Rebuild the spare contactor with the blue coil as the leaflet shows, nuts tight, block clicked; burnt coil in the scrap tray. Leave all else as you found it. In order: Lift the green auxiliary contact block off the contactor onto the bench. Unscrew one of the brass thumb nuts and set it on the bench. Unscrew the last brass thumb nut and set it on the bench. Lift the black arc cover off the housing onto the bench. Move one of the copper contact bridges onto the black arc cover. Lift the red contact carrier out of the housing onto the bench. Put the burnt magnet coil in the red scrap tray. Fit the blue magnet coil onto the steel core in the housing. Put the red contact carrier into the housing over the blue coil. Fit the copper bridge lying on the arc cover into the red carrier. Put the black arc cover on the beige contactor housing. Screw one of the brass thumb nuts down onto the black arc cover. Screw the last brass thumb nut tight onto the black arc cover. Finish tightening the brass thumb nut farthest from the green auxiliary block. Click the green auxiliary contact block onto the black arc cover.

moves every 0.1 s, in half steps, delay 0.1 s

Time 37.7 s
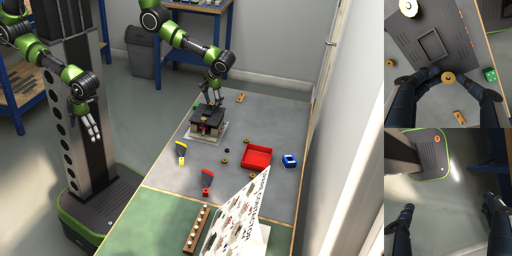C535 R397708538502600496577496436126t500425646i512574647m488574647e340619569 L526714604503600495447506584031t500524645i512477646m488477647e463625627

L499500502502652501500t500494498i500504499m500505498
L499502502500652500500t500499500i500501500m500501500
L497502501501652498500
L500502500501652498500t500502501i500504501m500504501
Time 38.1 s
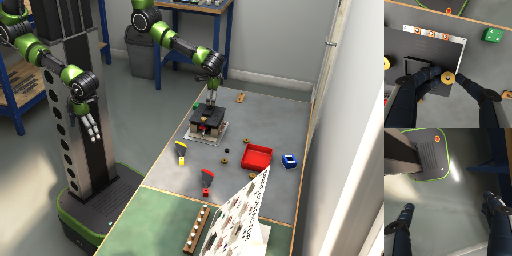C535 R397708538502600496577496436126t500425646i512574647m488574647e340619569 L527714604497600495533506594026t500522645i512478646m488479646e454627630

L500500500501652498500m500505500
L502500501501628498500i500505500m500506500
L501498503499582497500t500498500i500501500m500501500
L499498502499514497500t500493499i500504499m500504499
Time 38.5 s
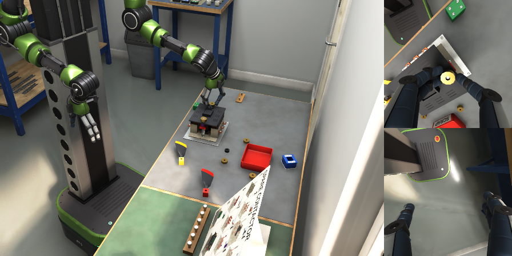C535 R397708538502600496577496436126t500425646i512574647m488574647e340619569 L527715604495600499593505535023t500523646i512482647m488484647e442628637

L497500501498442499500t500489496i500507497m500507497
L497500501498388499500t500488495i500509496m500509496
L497500503500358500500t500491496i500506497m500507497
L497498503500348500500t500490497i500507499m500508498
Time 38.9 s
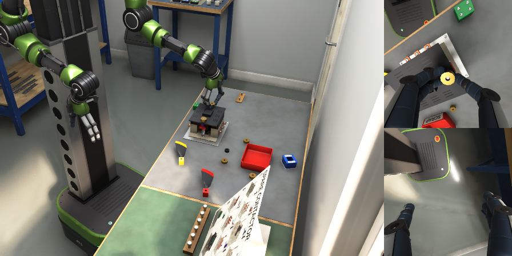C535 R397708538502600496577496436126t500425646i512574647m488574647e340619569 L526715604496600496574505567017t500519644i512485645m488485646e444628635

L497498503502346501500t500489496i500508498m500509497
L496498500502348501500t500489497
L496498500502348501500
L496498500502348501500
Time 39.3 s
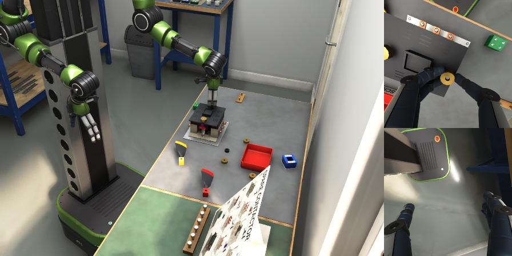C535 R397708538502600496577496436126t500425646i512574647m488574647e340619569 L526715604501600494494506600017t500519644i512485646m488485646e455627629

L496498500499348502500
L496498500499350502500
L496498499499350502500
L494500498499348502500
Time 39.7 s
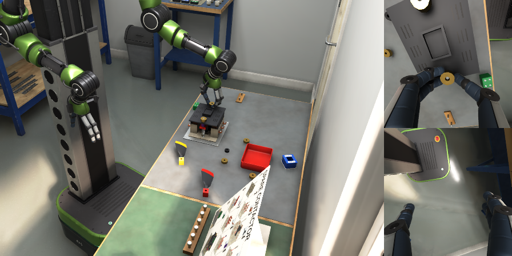C535 R397708538502600496577496436126t500425646i512574647m488574647e340619569 L526715604505600497419506558016t500518645i512485646m488485646e464625627

L496500499499348502500
L496498499499348502500
L497498497500348500500
L497500497500348500500
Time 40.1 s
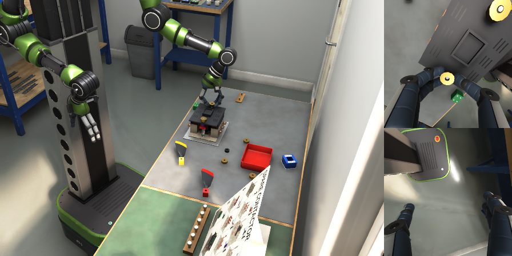C535 R397708538502600496577496436126t500425646i512574647m488574647e340619569 L526715603505600502407505463016t500518644i512485646m488485646e463626631

L499500497498348499500
L499500497498348499500
L499500497498346499500
L500500500498346499500
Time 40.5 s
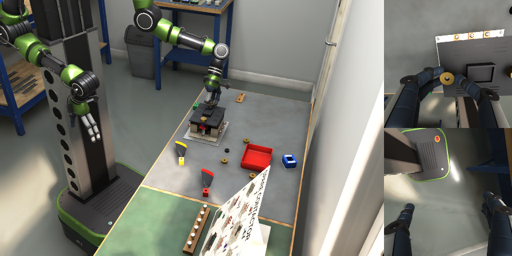C535 R397708538502600496577496436126t500425646i512574647m488574647e340619569 L526715603502600505460506408016t500518644i512484646m488484646e455627634

L500500500499348497500
L500498500499354497500
L500496500499368497500
L500494500500380496500
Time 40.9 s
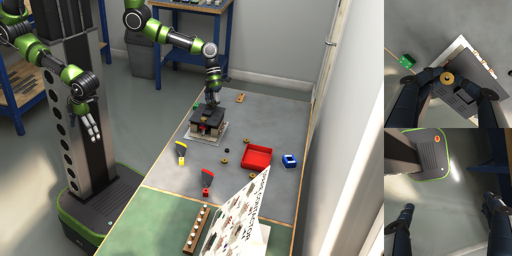C535 R397708538502600496577496436126t500425646i512574647m488574647e340619569 L527714603496600504554506416016t500518645i512484646m488485646e441628637

L500494500500412496500
L501494498500448496500
hold
hold
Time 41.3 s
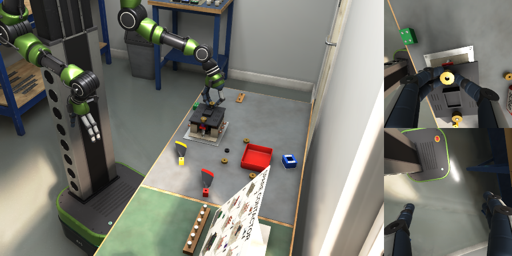C535 R397708538502600496577496436126t500425646i512574647m488574647e340619569 L527714603495600502582505443016t500518645i512484646m488485646e438628638

hold
hold
L498478499503502499500
L499458504503506499500
L498448516503526499500
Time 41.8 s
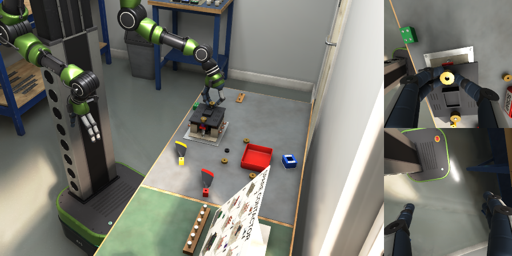C535 R397708538502600496577496436126t500425646i512574647m488574647e340619569 L527714603496600502583505444016t500518645i512484646m488485646e437628638

L497454535502550501500
L498482555502576501500t500492497i500507497m500509497
L500510566500596500500t500491497i500508497m500510497
L501544577498612499500i500509497
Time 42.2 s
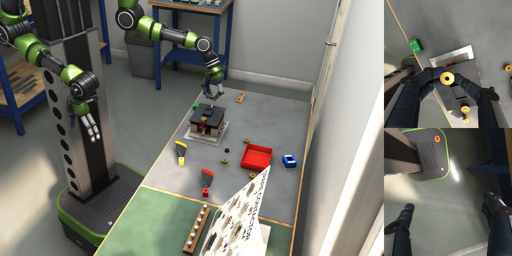C535 R397708538502600496577496436126t500425646i512574647m488574647e340619569 L526706608496600504567506426016t500518645i512484646m488485646e435628638

L500572584497624501500t500490496m500510496
L501594582497622501500
L500606573497608501500
L499602553498582499500
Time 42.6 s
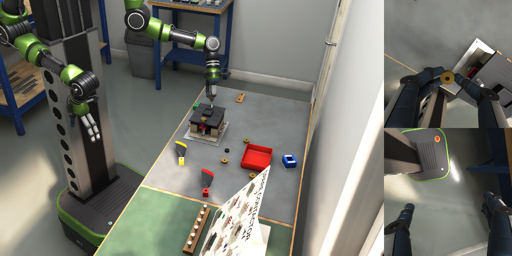C535 R397708538502600496577496436126t500425646i512574647m488574647e340619569 L526717622499600505506505400016t500518645i512485646m488485646e446628637

L498590533500552500500
L496570516500528500500
L497552507
L497532503t500495499i500504499m500505499
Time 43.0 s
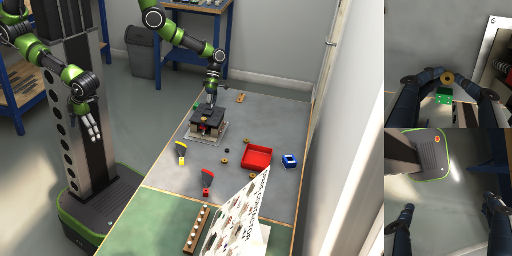C535 R397708538502600496577496436126t500425646i512574647m488574647e340619569 L526733629500600504468504405016t500518644i512485646m488485646e462626638

L497518501t500499500i500501500m500501500
Lt500501500i500499500m500499500
Lt500502500i500497500m500497500
Lt500504500i500496500m500496500
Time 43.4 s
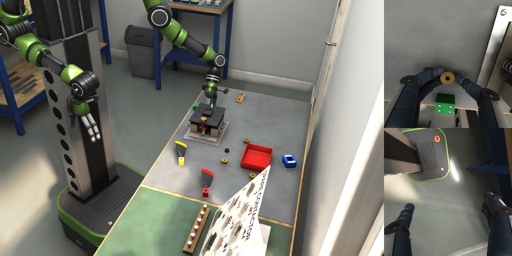C535 R397708538502600496577496436126t500425646i512574647m488574647e340619569 L526738629500600504467504406019t500520645i512483646m488484647e467625639

Li500496500
hold
hold
hold
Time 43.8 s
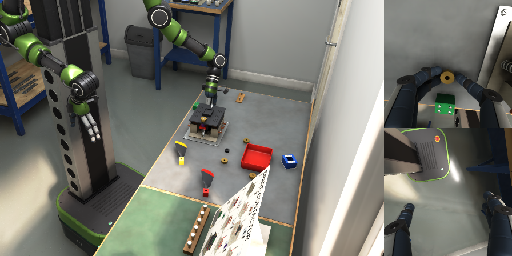C535 R397708538502600496577496436126t500425646i512574647m488574647e340619569 L526738629500600504467504406027t500523645i512479647m488480647e467625639

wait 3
L498478499
L499454497501506498500
L496422488501530496500i500498500m500497500
L492404476501560496500
L488402463502596494500m500497500
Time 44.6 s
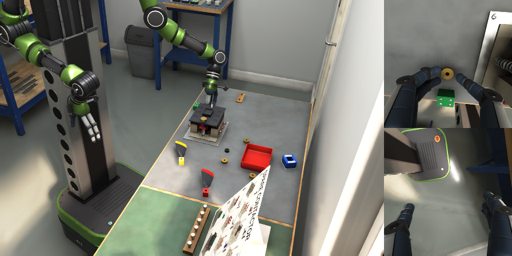C535 R397708538502600496577496436126t500425646i512574647m488574647e340619569 L526730628502600505459505409028t500524645i512478647m488479647e458627638

L488412453503620493500t500501500i500499500
L486428446504636491500
L489440444504642489500
L487452444506644489500
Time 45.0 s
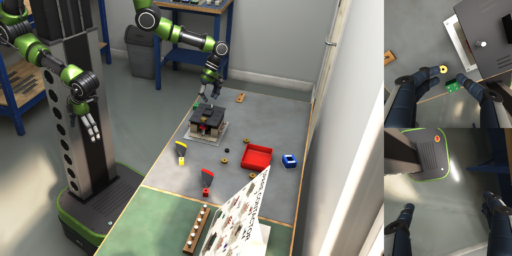C535 R397708538502600496577496436126t500425646i512574647m488574647e340619569 L525715620510599502411510456030t500524645i512477647m488477647e454627635

L487458444507644492500
L487464444510642495500
L487468444512642496500
L489472444511642498500
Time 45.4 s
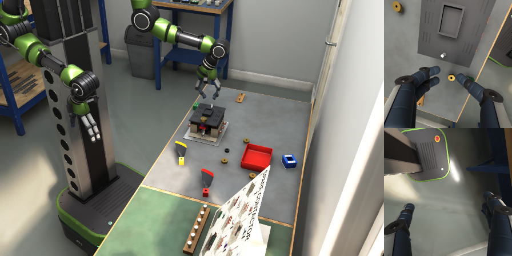C535 R397708538502600496577496436126t500425646i512574647m488574647e340619569 L523708611515599496409515538031t500524645i512477647m488477647e452628633

L489474444513644501500
L489476444511644504500
L489480444512644507500
L489482444512644507500
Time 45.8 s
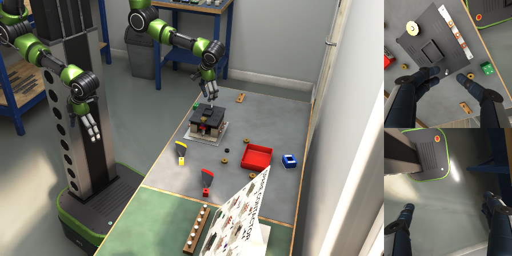C535 R397708538502600496577496436126t500425646i512574647m488574647e340619569 L522704602510599492459511590031t500524645i512477647m488477647e450628632

L489484444511644506500
L489486444509644505500
L489488444507644505500
L489490444503644503500
